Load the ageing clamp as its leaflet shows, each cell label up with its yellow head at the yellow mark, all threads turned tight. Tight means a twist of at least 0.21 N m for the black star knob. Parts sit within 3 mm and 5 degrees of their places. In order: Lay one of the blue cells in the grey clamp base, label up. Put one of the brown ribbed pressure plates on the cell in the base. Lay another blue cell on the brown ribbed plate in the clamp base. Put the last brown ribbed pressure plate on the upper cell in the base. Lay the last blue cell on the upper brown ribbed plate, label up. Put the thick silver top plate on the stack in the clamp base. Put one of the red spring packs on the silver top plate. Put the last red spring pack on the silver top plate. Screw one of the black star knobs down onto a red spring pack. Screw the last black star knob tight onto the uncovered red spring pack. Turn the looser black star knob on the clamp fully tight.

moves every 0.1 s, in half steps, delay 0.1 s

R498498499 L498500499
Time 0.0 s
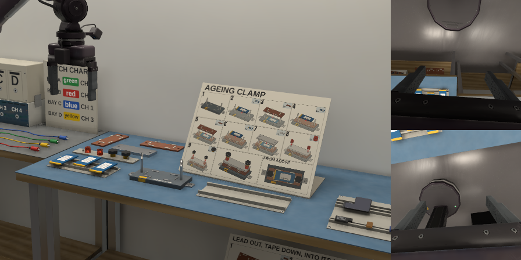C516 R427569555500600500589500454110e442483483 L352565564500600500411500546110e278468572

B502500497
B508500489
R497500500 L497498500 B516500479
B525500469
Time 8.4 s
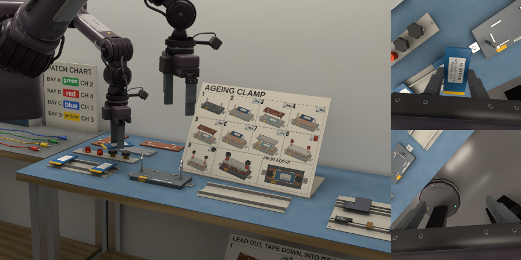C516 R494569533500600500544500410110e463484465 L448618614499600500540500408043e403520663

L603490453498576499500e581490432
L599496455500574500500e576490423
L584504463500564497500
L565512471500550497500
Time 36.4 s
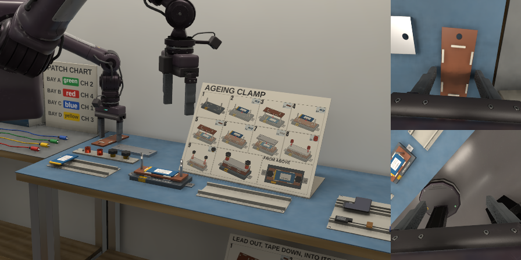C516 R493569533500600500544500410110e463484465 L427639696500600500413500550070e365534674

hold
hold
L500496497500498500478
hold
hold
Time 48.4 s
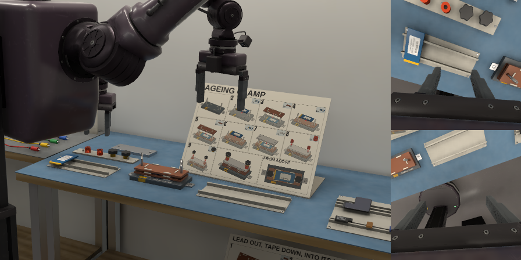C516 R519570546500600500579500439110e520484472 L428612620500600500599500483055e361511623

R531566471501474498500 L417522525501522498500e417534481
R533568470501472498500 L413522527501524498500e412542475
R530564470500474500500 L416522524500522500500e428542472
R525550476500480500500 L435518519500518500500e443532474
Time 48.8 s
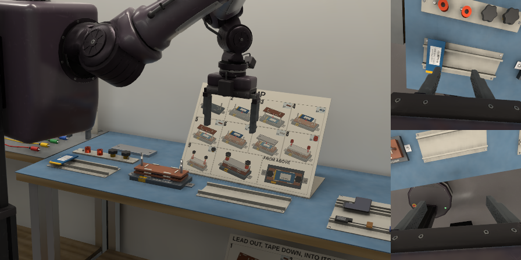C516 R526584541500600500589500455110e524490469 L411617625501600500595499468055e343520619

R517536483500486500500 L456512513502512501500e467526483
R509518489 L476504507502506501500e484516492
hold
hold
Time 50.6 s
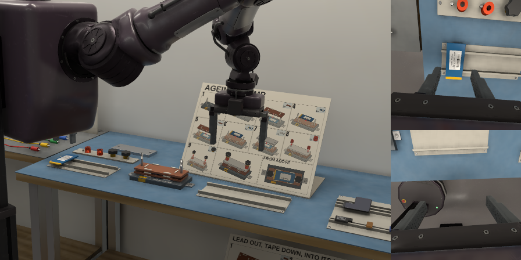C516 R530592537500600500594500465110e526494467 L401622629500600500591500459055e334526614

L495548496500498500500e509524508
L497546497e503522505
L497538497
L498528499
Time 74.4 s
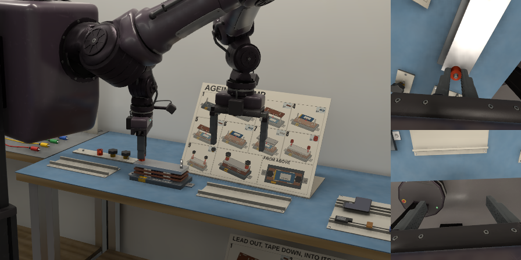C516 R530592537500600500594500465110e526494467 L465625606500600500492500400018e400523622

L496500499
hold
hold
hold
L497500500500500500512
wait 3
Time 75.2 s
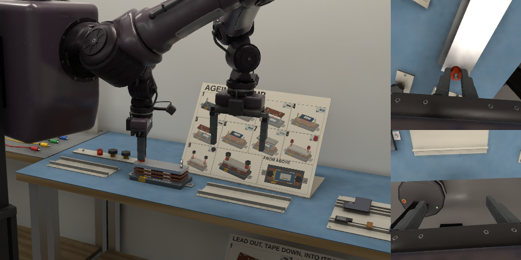C516 R530592537500600500594500465110e526494467 L465625606500600500492500400018e400523622

hold
L498498499
L498486499
L498466499
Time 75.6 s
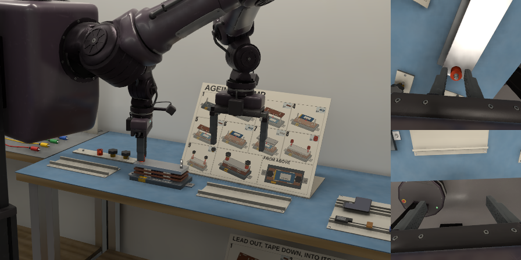C516 R530592537500600500594500465110e526494467 L465625606500600500492500400030e400523622

L486454511500494500503
L466456532500484500500
L447470555500474500500
L432488574500466500500e429492514
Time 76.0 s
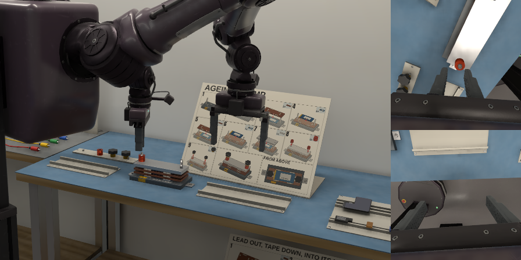C516 R530592537500600500594500465110e526494467 L462617609500600500498500400030e395519623

L424500583500462500500
L422504586500462500500
L423506584500462500500
L423506584502460501500
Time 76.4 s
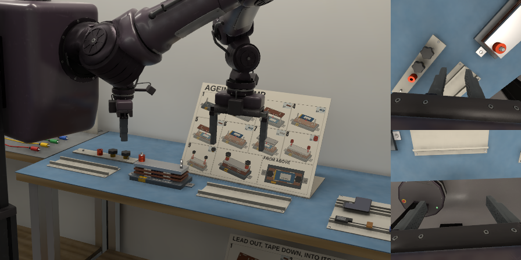C516 R530592537500600500594500465110e526494467 L447616627500600500525500403033e378519626

L427506580502462501500
L433506572500466500500
L443504560500472500500e474502497
L457502543500480500500
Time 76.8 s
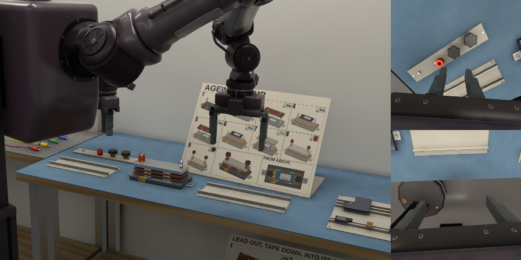C516 R530592537500600500594500465110e526494467 L431618644500600500551500414033e365521626

L477500525502488501500
L491500508
hold
hold
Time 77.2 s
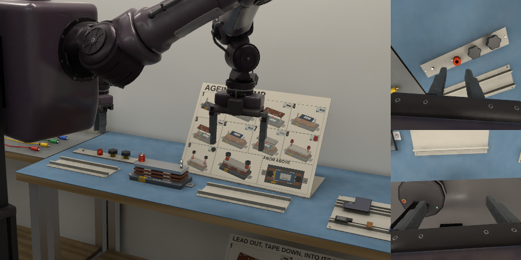C516 R530592537500600500594500465110e526493467 L425618651500600500560500420033e362521625

hold
L498498499
L498502499
L498520496
L498540496
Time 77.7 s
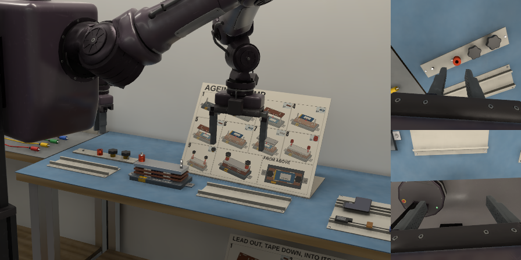C516 R530592537500600500594500465110e526493467 L425619651500600500560500420033e362521625

L498552496
L498552496
L498544496
L497536497
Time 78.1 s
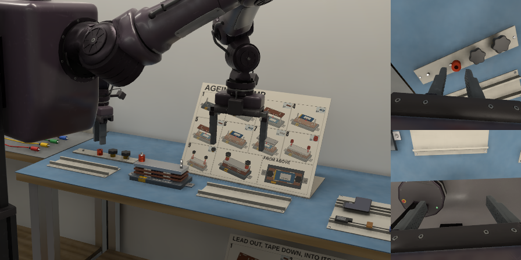C516 R530592537500600500594500465110e526493467 L425629650499600500560500420033e364526626

L498526499
L498520499
L498510499
hold
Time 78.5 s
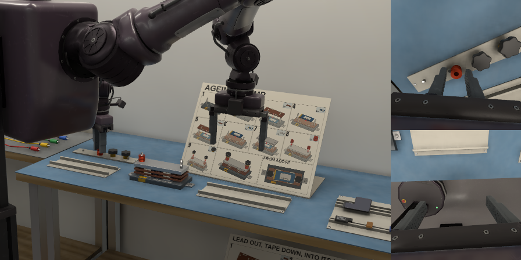C516 R530592537500600500594500465110e526493467 L425636650499600500560500420033e366529626

hold
L500498497501500498478
hold
L498498499
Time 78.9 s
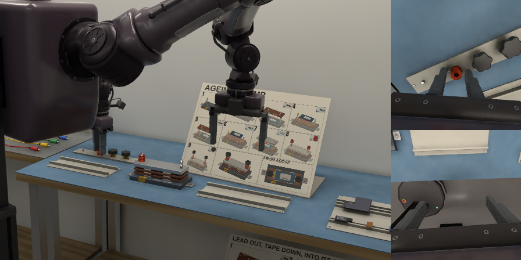C516 R530592537500600500594500465110e526493467 L425636650500600500560500420033e365529626

hold
hold
hold
hold
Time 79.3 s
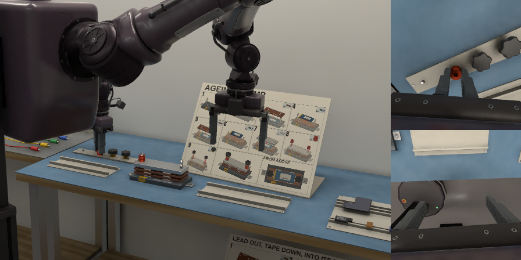C516 R530592537500600500594500465110e526493467 L425636650500600500560500420018e365529626

hold
L501478496500500500504
L509458489
L531450471
L555454452
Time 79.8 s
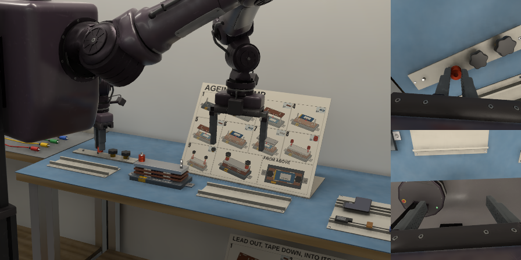C516 R530592537500600500594500465110e526493467 L426632649500600501560500420018e364527626

L573456439e557480503
L585458430e568480502
L586458426e574484498
L586458426e580486493
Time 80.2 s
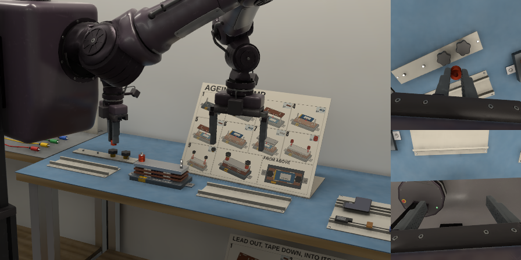C516 R530592537500600500594500465110e526493467 L441622637500600501560501420018e374523627

L586462426e581486489
L588468424e592474479
L589476426498500499500e595476472
L589482426e593492468
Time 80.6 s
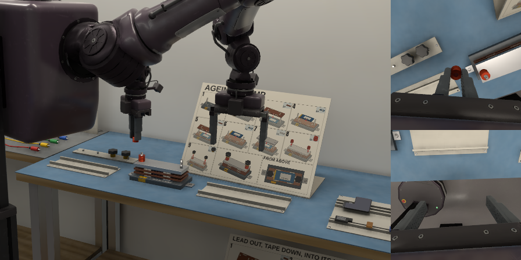C516 R530592537500600500594500465110e526493467 L461614621500600501560501420018e392519624

L589486423e593502462
L588490424e595504454
L582492428e590490444
L573492436e578490442
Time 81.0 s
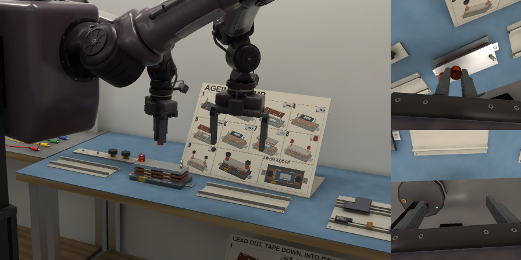C516 R530592537500600500594500465110e526494467 L481611604500600500560500420018e412517615

L558492452
L537494468
L515496484
hold
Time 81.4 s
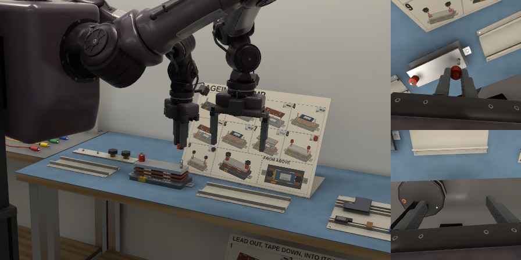C516 R530592537500600500594500465110e526494467 L495610593500600500560500420018e425516605

hold
hold
L498516499
L498534499
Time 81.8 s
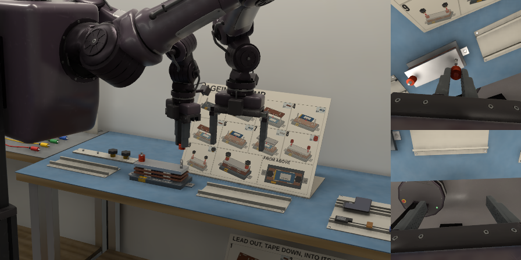C516 R530592537500600500594500465110e526494468 L495610593500600500560500420018e426516605

L497536500
L496528502
L494520501
L496514499
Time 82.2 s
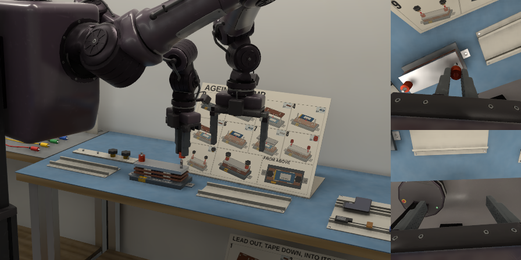C516 R530592537500600500594500465110e526494467 L496617593500600500560500420018e427521605

hold
hold
hold
L497512500
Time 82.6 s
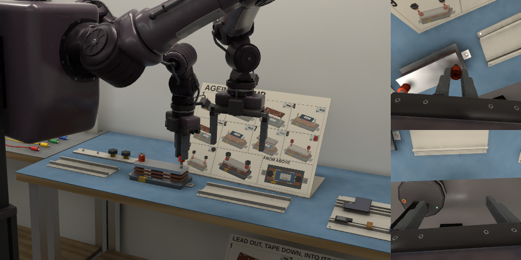C516 R530592537500600500594500465110e526494467 L496619593500600500560500420018e427522605

L497526500
L497528500
L497518500
L498508499
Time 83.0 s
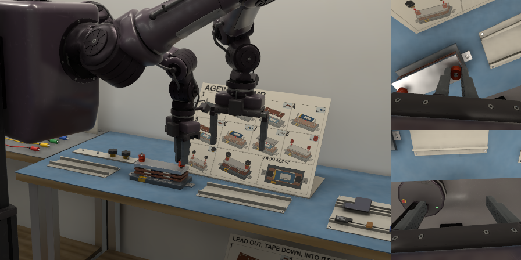C516 R530592537500600500594500465110e526494467 L496624593500600500560500420018e428524605

hold
hold
L497500500500500500512
hold
hold
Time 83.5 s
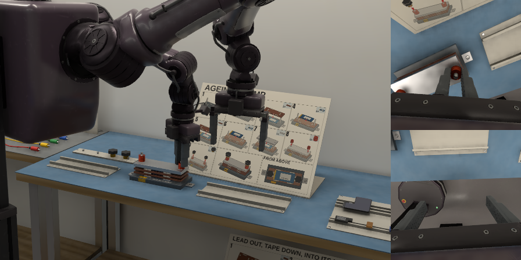C516 R530592537500600500594500465110e526494467 L496625593500600500560500420018e428525604

hold
hold
hold
L497484497
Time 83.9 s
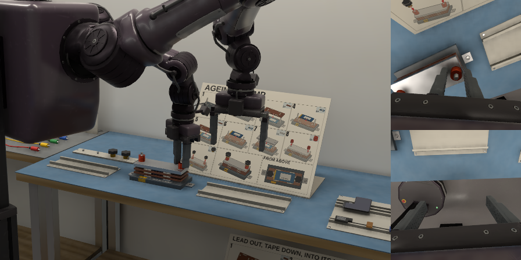C516 R530592537500600500594500465110e526494467 L496625593500600500560500420030e428525604

L496462499
L481454513500484500514
L457460537500458500500
L433472559500434500500
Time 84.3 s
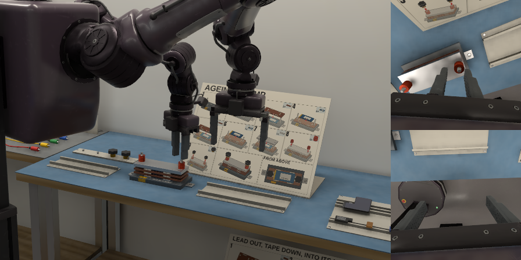C516 R530592537500600500594500465110e526494467 L493618595500600500567500426030e426522606

L415488575500418500500e420500556
L410498581500410500500e421488546
L410498581500408500500e417494541
L410498579499410502500e413506537
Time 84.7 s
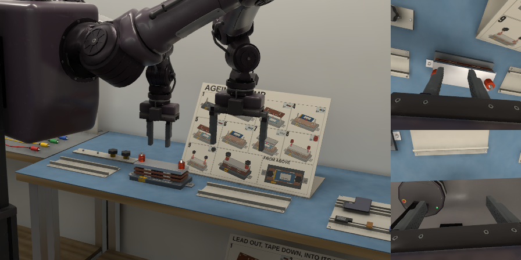C516 R530592537500600500594500465110e526494467 L476615612500600501598500480044e409520618

L409502580499408502500e418500528
L410502581500408500500e418496521
L409502580500408500500e419504517
L411502577500412500500
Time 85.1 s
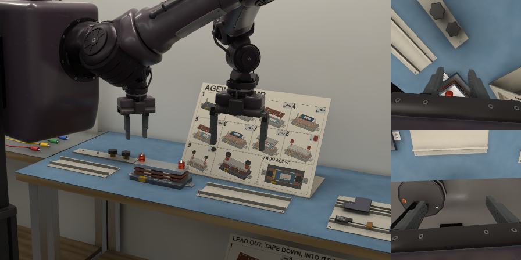C516 R530592537500600500594500465110e526493467 L456616629500600500588500548044e389520625

L418502572500418500500
L432502561500432500500
L450502545500450500500
L470500524502470501500
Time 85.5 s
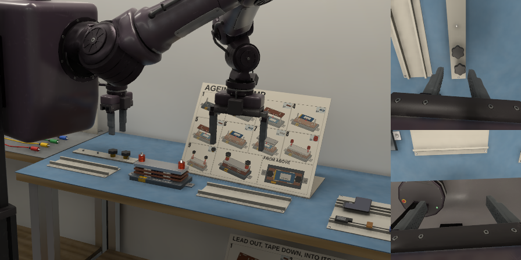C516 R530592537500600500594500465110e526493467 L440617644501600500548500588044e373523626

L488498508502488501500
hold
hold
hold
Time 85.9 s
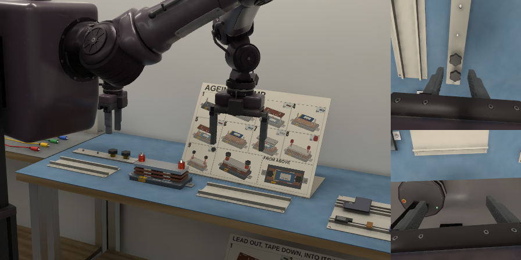C516 R530592537500600500594500465110e526493467 L438617647500600500539500592044e370524626

hold
L496522499
L496548499
L496558499
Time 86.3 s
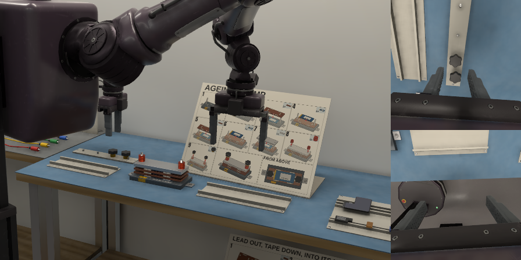C516 R530592537500600500594500465110e526493467 L437620647500600500539500592044e370524627

L498556499e516518503
L497546497
L497534497
L498526499
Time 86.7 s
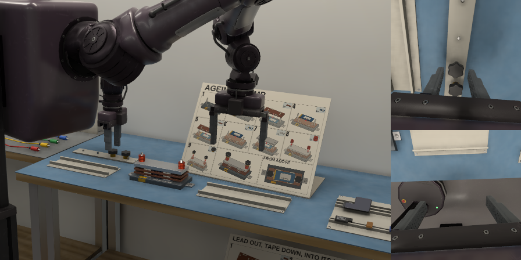C516 R530592537500600500594500465110e526493468 L437632647500600500540500592044e373529627

L498520499
L498510499
hold
hold
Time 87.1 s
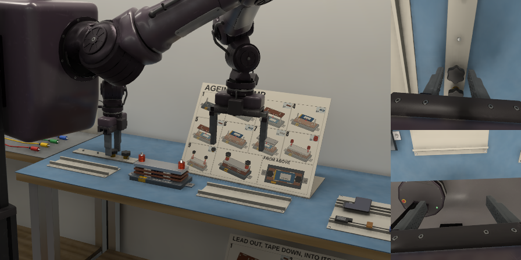C516 R530592537500600500594500465110e526493467 L437635647500600500540500592044e374531627

L498498499500500500478
hold
hold
hold
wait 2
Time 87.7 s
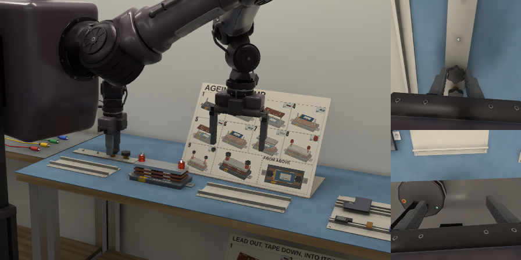C516 R530592537500600500594500465110e526493467 L437635647500600500540500592032e374531627

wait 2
L499478494500496500500
L505456488500490500500
L521446468500472500500
L538446444498454499500
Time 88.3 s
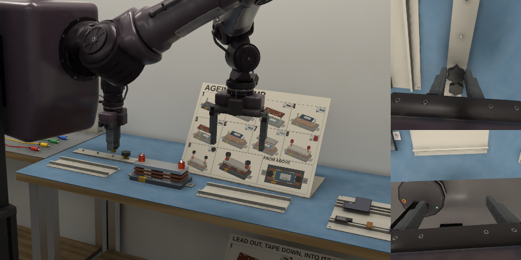C516 R530592537500600500594500465110e526493468 L438629645500600500533500594032e373529627

L552446424500438500500e538476498
L558444413500428500500e553458495
L559444409499424502500e559454491
L559448409498422499500e567450485
